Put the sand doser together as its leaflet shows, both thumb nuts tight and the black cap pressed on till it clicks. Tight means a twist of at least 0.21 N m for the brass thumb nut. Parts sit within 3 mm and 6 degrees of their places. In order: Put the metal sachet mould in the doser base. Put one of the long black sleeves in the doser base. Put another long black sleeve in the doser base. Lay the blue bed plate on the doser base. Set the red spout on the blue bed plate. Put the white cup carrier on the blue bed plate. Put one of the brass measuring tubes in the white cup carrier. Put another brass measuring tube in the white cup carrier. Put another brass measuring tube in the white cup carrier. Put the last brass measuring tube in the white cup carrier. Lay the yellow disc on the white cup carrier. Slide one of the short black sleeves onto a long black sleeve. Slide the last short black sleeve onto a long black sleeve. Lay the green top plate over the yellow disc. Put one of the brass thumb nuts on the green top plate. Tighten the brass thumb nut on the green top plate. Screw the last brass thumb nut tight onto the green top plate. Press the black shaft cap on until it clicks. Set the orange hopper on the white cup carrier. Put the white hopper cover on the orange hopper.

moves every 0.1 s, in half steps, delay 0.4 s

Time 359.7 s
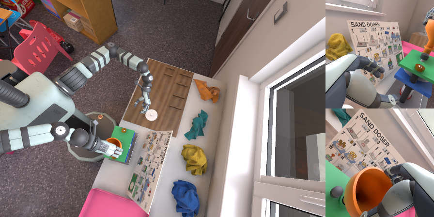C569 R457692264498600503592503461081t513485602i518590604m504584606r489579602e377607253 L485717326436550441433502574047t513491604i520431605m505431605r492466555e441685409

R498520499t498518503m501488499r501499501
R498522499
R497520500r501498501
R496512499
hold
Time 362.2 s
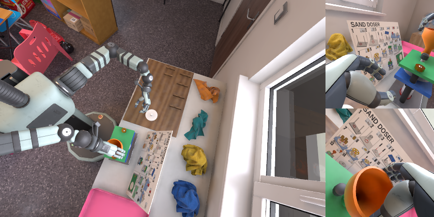C569 R457699263498600502592503461081t513480598i518598599m504598600r489599597e381609253 L485717326437551442433502574033t513483604i520438605m505438605r492466556e441685409

R479520444533488493500 L518530499518510473500
R477528440534488491500 L519532502519510472500
R478528443533488493500 L519534504517510470500
R478526446533486493500 L519532504516510472500
R478524446533486493500 L518530503518510473500
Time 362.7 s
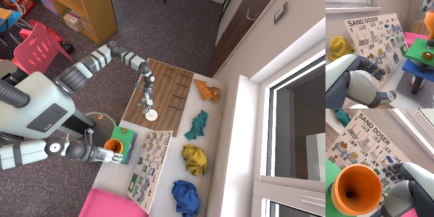C569 R455695257501599517594505467081t513481598i518598599m504598600r489599597e374608242 L489722327444567452438505578033t513483604i519438605m505438605r492466556e445681408

R478524443533488493500 L519530502519510472500
R478524443534488491500 L519530502519510472500
R479522442534488491500 L518528503517510470500
R479520444533488493500 L516526502516510472500
R478520446533488493500 L518528503519510472500
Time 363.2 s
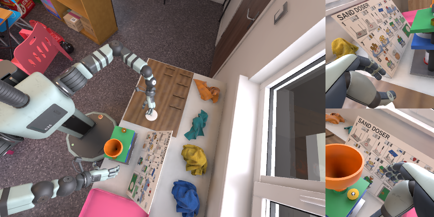C569 R450703242503588548598507481081t513481598i518598599m504598600r489599597e364621213 L496732328460587470447506585033t513483604i519438605m505438605r492466556e450676405

R478520446532486491500 L519526502519510472500
R480518447530488493500 L516524502516510472500
R482516451529490495500 L513524502515508476500
R482520461524492495500 L510526503512506481500
R488528476515494496500 L506530502506504489500
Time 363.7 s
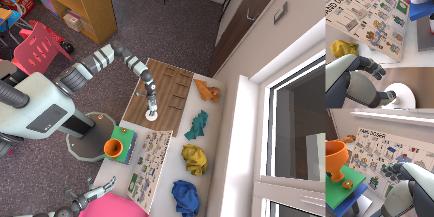C569 R445709228501568574600504494081t513481598i518598599m504598600r489599597e356640197 L502741330484598489457503590033t513483604i519438605m505438605r492466556e453672402

R494524488507496498500 L500526503
hold
L497500500
hold
hold
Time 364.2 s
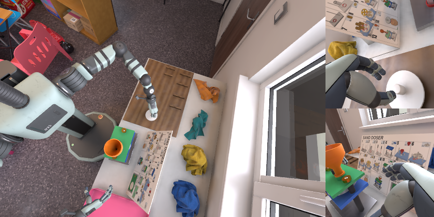C569 R441715218498551586600500503081t513481598i518598599m504598600r489599597e355657191 L506749330500600500463500593033t513483604i519438605m505438605r492466556e456671400

hold
hold
R499498502
hold
hold
hold
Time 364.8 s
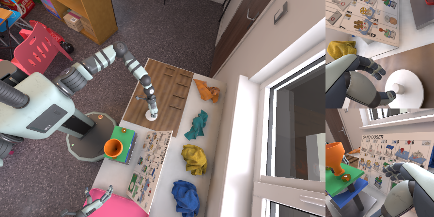C569 R441715217497551586600500503081t513481598i518598599m504598600r489599597e356659191 L506750330500600499463500593033t513483604i519438605m505438605r492466556e457670399

L498514503500500497500
L498530506500498497500
L498534506
L498532503
L496526502
R497500500 L497522500
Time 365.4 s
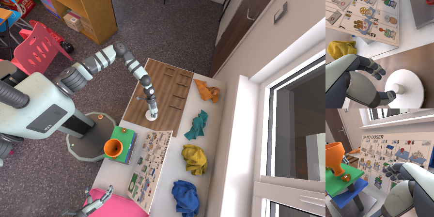C569 R441715218497551586600500503081t513481598i518598599m504598600r489599597e356659191 L506751331500600499463501593033t513483604i519438605m505438605r492466556e457671399

L497512500500500497500
hold
hold
hold
hold
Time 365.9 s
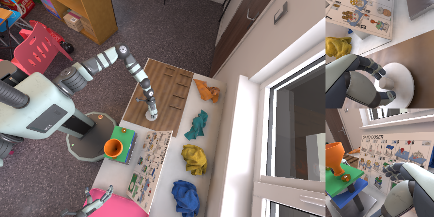C569 R441715218497551586600500503081t513481598i518598599m504598600r489599597e356659191 L506760331500600499462501592033t513483604i519438605m505438605r492466556e460670396

hold
L500496500
hold
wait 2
Lt500497500i500502500m500503500
Lt500496500i500504500m500505500
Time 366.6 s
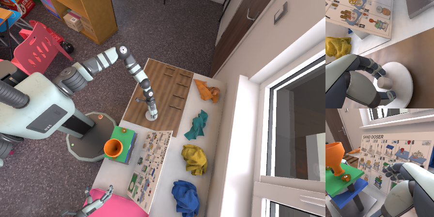C569 R441715218497551586600500503081t513481598i518598599m504598600r489599597e356659191 L506760331501600499462501592033t513483604i519438605m505438605r492466556e459670396

Lt500496500
Lt500496500i500504500m500505500
Lt500497500i500504500m500505500
Lt500497500
Lt499497500i500504500m500505500
Lt499497500i500504500m500505500
Lt500496500i500504500m500505500
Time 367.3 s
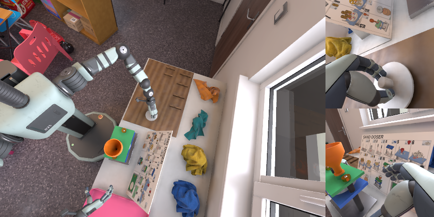C569 R441715218497551586600500503081t513481598i518598599m504598600r489599597e356659191 L507760331501600499462501592024t513479604i519442605m505443605r492466556e459670396

Lt500501500i500504500m500499500
Lt500499500i500499500m500501499
Lt500493498i500501499m500504498r500500499
Lt501487497i499504499m499507498r500500497
Lt501489497m499506498
L497486500
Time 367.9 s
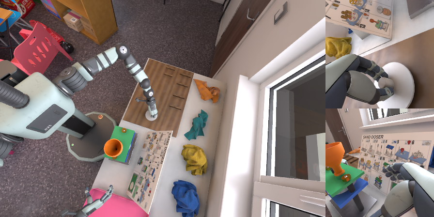C569 R441715218497551586600500503081t513481598i518598599m504598600r489599597e356659191 L507760331502600499462501592016t513477605i520448605m506448606r492466556e459670396

L497464500t501490497i500505498r500500498
L493438492500502500500r500500498
L484420481500508500500r500500498
L476410469500514500500t500488496i499506498m500506497r500500498
L469408461500518503500t500487496m500507497r500500498
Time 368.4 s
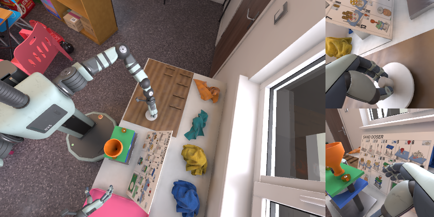C569 R441715218497551586600500503081t513481598i518598599m504598600r489599597e356659191 L507758331501600499462501592013t513475604i519448606m505450605r492466553e459670397

L467406457500520503500i498507498r500500498
L467406455500520500500r500499498
L465406456500518500500t501487496
L466406459500518500500
L467408457500520500500
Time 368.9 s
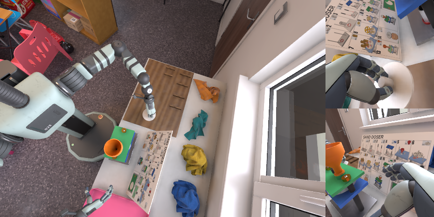C569 R441715218497551586600500503081t513481598i518598599m504598600r489599597e356659191 L501736324501600499473501596013t513474604i520448605m505450605r492466549e455670401

L467406455499520502500r500499499
L467406455499520502500
L465408456500520500500e515448464
L461412453500522500500
L455422446500526503500
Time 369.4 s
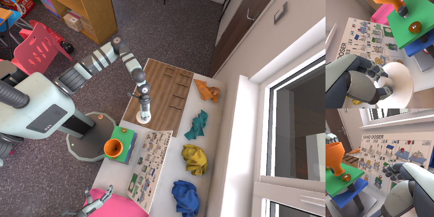C569 R441715218497551586600500503081t513481598i518598599m504598600r489599597e356659191 L493710312501600499491501600013t513474604i519448605m505450605r492465548e459661396

L453430437500530500500
L446442429500532500500
L441458425499534502500
L438474423499536502500
L438484420500538500500
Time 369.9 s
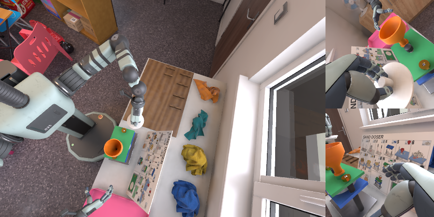C569 R441715218497551586600500503081t513481598i518598599m504598600r489599597e356659191 L482687299501600499513501599013t513474604i519448605m505450605r492464547e462646386

L438488420498536499500e513478417
L441500428497534500500
L452518444499528502500
L468530463499518502500
L486536485
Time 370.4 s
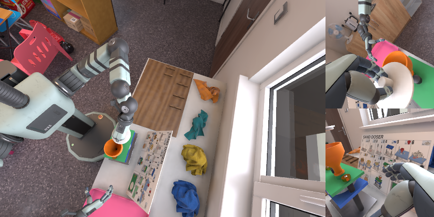C569 R441715218497551586600500503081t513481598i518598599m504598600r489599597e356659191 L467679277501600500545500589013t513474604i519448605m505450605r492464547e465633367

L497528500
L499512504500500500500
Lt500487496
hold
hold
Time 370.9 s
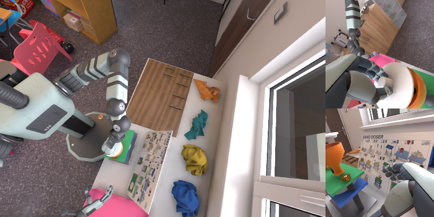C569 R441715217497550586600500503081t513481598i518598599m504598600r489599597e356659191 L458685266500600499561501580013t513474604i519448605m505450605r492464547e468632353

hold
L499498504
L501500506
L499500504
hold
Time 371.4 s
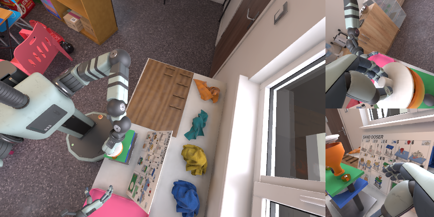C569 R441715217498550586600500503081t513481598i518598599m504598600r489599597e356659191 L458686266500600500561500579013t512474604i519448605m505450605r492464547e468633353

hold
L494506501496500499500
L491510498493500500500
L493506500
hold
hold
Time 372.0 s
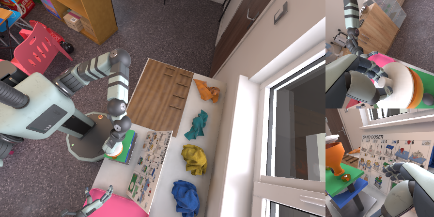C569 R441715217497550586600500503081t513481598i518598599m504598600r489599597e356659191 L458686266500600500561500579013t512474604i519448605m505450605r492464547e468633353

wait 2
L500504500499500502500
L500508500
L502508501
L499508502
L498508503
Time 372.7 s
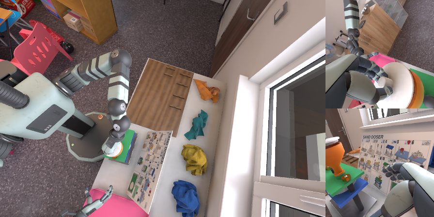C569 R441715217497550586600500503081t513481598i518598599m504598600r489599597e356659191 L457688266500600496561503579013t512474604i519448605m505450605r492464547e469634354

L498510503
hold
hold
L499500502
hold
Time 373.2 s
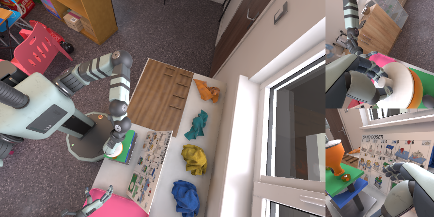C569 R441715217497550586600500503081t513481598i518598599m504598600r489599597e356659191 L457690265499600496561504579013t512474604i519448605m505450605r492464547e469636354

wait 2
Lt500494499i500504499m500503499
Lt500501500i500501500m500501500
Li500499500m500499500
hold
Lt500500499i500498500m500499500
Lt500501500m500498500
Lt500505500i500495500m500494500
Lt500506501i500495500m500491500r500501504
Lt500504500m500493500r500502505
Li500498500m500497500r500502506
